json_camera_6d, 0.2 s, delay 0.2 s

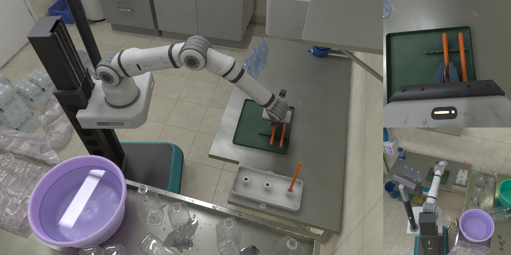R 377 -34 1405, 23 17 96, 95 19 -26, 9. Camera 1892, -8 -62 -78
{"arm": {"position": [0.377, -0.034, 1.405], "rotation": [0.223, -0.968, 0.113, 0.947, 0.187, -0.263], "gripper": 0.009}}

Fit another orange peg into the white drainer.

{"arm": {"position": [0.366, -0.065, 1.340], "rotation": [0.176, -0.969, 0.176, 0.945, 0.116, -0.306], "gripper": 0.000}}
